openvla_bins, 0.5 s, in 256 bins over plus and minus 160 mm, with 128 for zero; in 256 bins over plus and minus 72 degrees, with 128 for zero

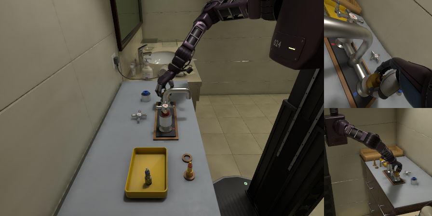R 18 -66 853, 4 84 54, -92 24 -30, 34, tips 13 16 104, 20 62 105, 6 63 106, -8 34 55, -18 33 50. Base. Camera 1321, -3 -84 -54

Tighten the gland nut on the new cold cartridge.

128 128 128 131 199 175 55 128 135 126 128 122 127 127 123 126 128 128 126 129 129 126 128 128 128
